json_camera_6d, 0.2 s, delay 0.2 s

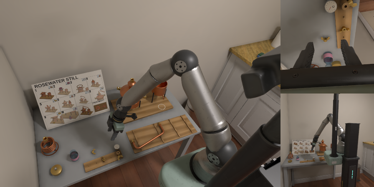R -159 222 1013, -36 76 54, 37 65 -66, 52. Base. Camera 1038, 9 -71 -70
{"arm": {"position": [-0.159, 0.222, 1.013], "rotation": [0.857, 0.036, 0.513, 0.370, 0.650, -0.664], "gripper": 0.052}, "base": [0.000, 0.000, 0.000]}

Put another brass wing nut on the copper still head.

{"arm": {"position": [-0.190, 0.321, 1.013], "rotation": [0.765, 0.044, 0.642, 0.467, 0.649, -0.601], "gripper": 0.052}, "base": [0.000, 0.000, 0.000]}
